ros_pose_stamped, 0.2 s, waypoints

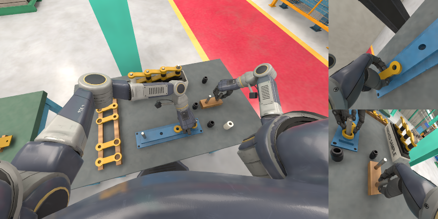R 441 -395 62, 0 0 -100, 43 91 0, 7, tips 14 32 124, 24 57 126, 6 53 125, -10 41 57, -22 42 51. L 297 -158 39, 1 -24 -97, 100 9 -2, 28, tips 15 -25 125, 24 -67 125, 6 -68 125, -10 -43 56, -22 -42 51. Base. Head -9 62. Camera 97 -13 660, 46 -7 -88, -16 -99 0
right_pose: {position: {x: 0.4405, y: -0.3946, z: 0.0620}, orientation: {x: -0.218, y: -0.976, z: 0.002, w: 0.001}}
right_gripper: {position: 0.0075}
right_thumb: {thumb_x: 0.0144, thumb_y: 0.0324, thumb_z: 0.1241}
right_index: {index_x: 0.0242, index_y: 0.0566, index_z: 0.1259}
right_middle: {middle_x: 0.0061, middle_y: 0.0532, middle_z: 0.1245}
right_ring: {ring_x: -0.0097, ring_y: 0.0408, ring_z: 0.0570}
right_little: {little_x: -0.0218, little_y: 0.0415, little_z: 0.0512}
left_pose: {position: {x: 0.2973, y: -0.1581, z: 0.0390}, orientation: {x: 0.670, y: 0.733, z: -0.086, w: 0.082}}
left_gripper: {position: 0.0280}
left_thumb: {thumb_x: 0.0149, thumb_y: -0.0245, thumb_z: 0.1251}
left_index: {index_x: 0.0239, index_y: -0.0665, index_z: 0.1255}
left_middle: {middle_x: 0.0062, middle_y: -0.0685, middle_z: 0.1254}
left_ring: {ring_x: -0.0100, ring_y: -0.0431, ring_z: 0.0558}
left_little: {little_x: -0.0217, little_y: -0.0415, little_z: 0.0510}
base: {forward: 0.0000, left: 0.0000, turn_left: 0.000}
head: {pan: -0.158, tilt: 1.083}

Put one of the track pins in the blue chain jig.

right_pose: {position: {x: 0.4408, y: -0.3946, z: 0.0829}, orientation: {x: -0.218, y: -0.976, z: 0.002, w: 0.001}}
right_gripper: {position: 0.0000}
right_thumb: {thumb_x: 0.0157, thumb_y: 0.0413, thumb_z: 0.1215}
right_index: {index_x: 0.0222, index_y: 0.0492, index_z: 0.1233}
right_middle: {middle_x: 0.0060, middle_y: 0.0525, middle_z: 0.1237}
right_ring: {ring_x: -0.0105, ring_y: 0.0414, ring_z: 0.0564}
right_little: {little_x: -0.0214, little_y: 0.0414, little_z: 0.0510}
left_pose: {position: {x: 0.2966, y: -0.1579, z: 0.0413}, orientation: {x: 0.670, y: 0.733, z: -0.085, w: 0.083}}
left_gripper: {position: 0.0440}
left_thumb: {thumb_x: 0.0149, thumb_y: -0.0165, thumb_z: 0.1241}
left_index: {index_x: 0.0239, index_y: -0.0785, index_z: 0.1255}
left_middle: {middle_x: 0.0061, middle_y: -0.0752, middle_z: 0.1253}
left_ring: {ring_x: -0.0100, ring_y: -0.0401, ring_z: 0.0588}
left_little: {little_x: -0.0207, little_y: -0.0385, little_z: 0.0540}
base: {forward: 0.0001, left: 0.0000, turn_left: 0.000}
